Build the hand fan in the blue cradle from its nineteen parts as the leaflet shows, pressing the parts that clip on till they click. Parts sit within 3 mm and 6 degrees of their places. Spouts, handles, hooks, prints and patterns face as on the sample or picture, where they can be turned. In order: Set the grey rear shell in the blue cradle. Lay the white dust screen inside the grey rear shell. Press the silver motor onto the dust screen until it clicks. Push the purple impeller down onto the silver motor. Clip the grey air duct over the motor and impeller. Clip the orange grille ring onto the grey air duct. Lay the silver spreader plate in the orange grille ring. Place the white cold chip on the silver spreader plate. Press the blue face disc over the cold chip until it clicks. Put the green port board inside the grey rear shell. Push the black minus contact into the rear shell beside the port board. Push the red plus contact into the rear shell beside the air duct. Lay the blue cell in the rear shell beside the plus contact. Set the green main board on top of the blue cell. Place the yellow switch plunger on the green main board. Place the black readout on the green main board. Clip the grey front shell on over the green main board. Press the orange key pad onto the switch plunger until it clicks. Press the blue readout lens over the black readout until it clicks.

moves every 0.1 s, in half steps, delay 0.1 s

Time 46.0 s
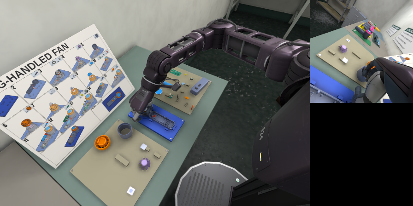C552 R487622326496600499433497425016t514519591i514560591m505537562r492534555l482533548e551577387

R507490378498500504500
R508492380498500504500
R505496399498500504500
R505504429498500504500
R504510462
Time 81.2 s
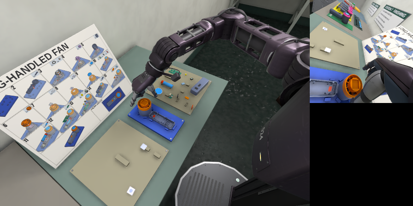C552 R487618347500600499410499457061t512490603i513589604m505537563r491534555l482533550e564571393

R501484494500492500500
R500480480498484501500t501508501i500492501
R500488456500474503500t500511497i500489497
R499502428500468503500t500512494i500488492
R499518404501466502500t500512488i500488487e450508480
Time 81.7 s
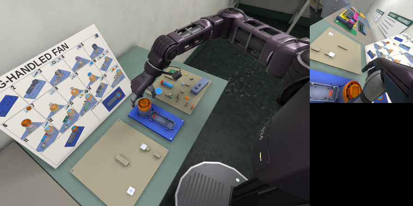C552 R487616340499600498417498444043t512501601i513576601m505537563r491534555l482533550e560571392

R501528390500468500500t501511489i501490490e439514471
R500534386500470500500t501511493i501490495e433520463
R501536393498470501500t501510497i501490499e439526461
R501536400498468501500t500506499i500495500
R503532426498470501500i500496500
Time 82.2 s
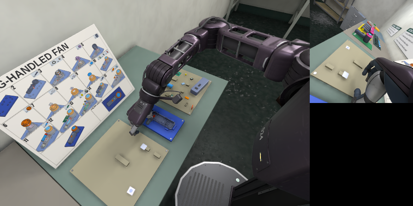C552 R487624314499600498436498424019t514517591i514560592m505537563r491534555l482533550e545576383

R502526456498478501500i500498500
R500516483500486503500
R501506494t500503500
Rt500502499i500497499m500500499
Rt501502500i500499500m501500500
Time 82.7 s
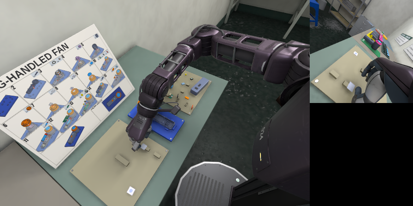C552 R487627308498600497445497417014t513520590i514557591m505537562r491534555l482533550e542579380

hold
R499502498i500501500
R499516498
R499532498m499500500
R500546500500502500500
R500546500
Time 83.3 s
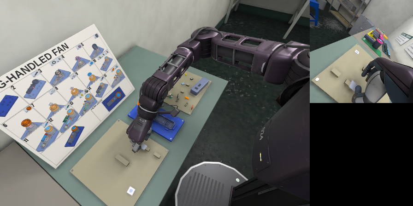C552 R486633308498600497444496417014t514521591i514558591m505537562r491534555l482533550e542582379

R502536499
R500522497
hold
hold
hold
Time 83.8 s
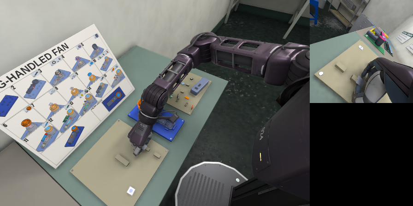C552 R486638308498600497444496417014t514521591i514558591m505537562r491534555l482533550e542585379

Rt500505500i500495500
hold
Ri500495500
Rt500502500i500495500
Ri501495500
Rt500499499i500499499
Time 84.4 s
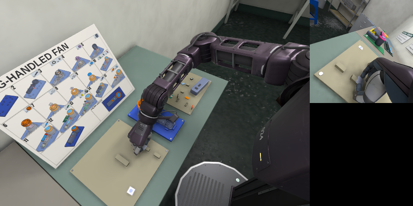C552 R486638308498600497444496417007t514525591i515552592m505536562r491534555l482533550e542585379

Rt501502498i501497498m500500498r500500498l501500499
Rm500500497l501500498
Rt500504499i500496499r500500498
Ri500496499m500500497r500500498l501500498
Rr500500498l501500498
